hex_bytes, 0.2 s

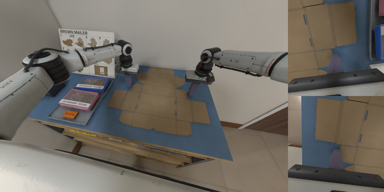R 293 467 403, 1 100 0, -98 1 20, 0. L -99 467 481, -1 100 0, -98 -1 20, 0. Base. Head 12 50. Camera 479, 0 77 64, 100 0 0

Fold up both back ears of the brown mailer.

7F98227F2800800800FFF8007D77F2800800800FFF800800800800800
